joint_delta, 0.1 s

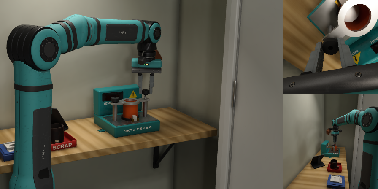R joints 16 -3 98 1 85 -36, 611 -156 146, 1 1 -100, -34 94 1, 28. Camera -1045 -707 573, 92 31 -25, 33 -94 2

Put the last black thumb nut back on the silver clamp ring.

R500500502500498500490
